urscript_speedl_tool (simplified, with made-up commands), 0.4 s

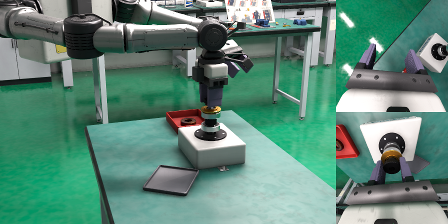R 109 358 1135, 0 100 0, 35 0 -94, 37. L 227 333 1376, 59 60 -53, -67 0 -75, 72. Base. Camera 521, -1 33 95, 100 2 0

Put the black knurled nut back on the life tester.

right: speedl(in_tool([-0.001, 0.001, 0.004, -0.01, -0.01, 1.66]), a=5)
right: rq_move(181)
left: speedl(in_tool([0.000, 0.000, 0.000, 0.00, 0.00, 0.00]), a=5)
left: rq_move(61)
set_base([0.000, 0.000, 0.000])
